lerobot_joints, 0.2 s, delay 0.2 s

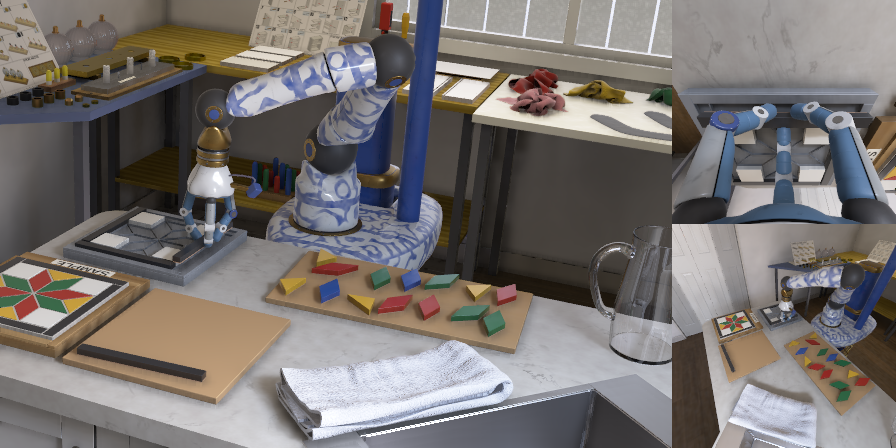R joints -51 45 -94 127 49 65 -38, 372 -127 53, 0 -4 -100, 85 -52 2, 22, tips 0 -19 146, 15 8 146, -18 10 147. Torso joints 524. Base. Camera 1986 664 789, -88 -29 -36, -34 94 7
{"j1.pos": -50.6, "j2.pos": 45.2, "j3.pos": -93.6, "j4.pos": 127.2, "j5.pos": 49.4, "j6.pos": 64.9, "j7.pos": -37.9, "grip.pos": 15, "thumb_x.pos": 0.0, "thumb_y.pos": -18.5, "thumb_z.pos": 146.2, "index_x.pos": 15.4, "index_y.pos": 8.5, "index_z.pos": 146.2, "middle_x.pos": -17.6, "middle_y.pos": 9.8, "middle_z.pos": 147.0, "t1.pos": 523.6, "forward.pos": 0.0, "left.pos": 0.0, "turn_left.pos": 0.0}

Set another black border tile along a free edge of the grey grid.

{"j1.pos": -50.5, "j2.pos": 45.6, "j3.pos": -92.9, "j4.pos": 127.4, "j5.pos": 49.8, "j6.pos": 64.2, "j7.pos": -37.8, "grip.pos": 5, "thumb_x.pos": 0.0, "thumb_y.pos": -15.2, "thumb_z.pos": 144.3, "index_x.pos": 10.2, "index_y.pos": 7.1, "index_z.pos": 144.3, "middle_x.pos": -11.1, "middle_y.pos": 5.5, "middle_z.pos": 144.4, "t1.pos": 523.6, "forward.pos": 0.0, "left.pos": -0.1, "turn_left.pos": 0.0}
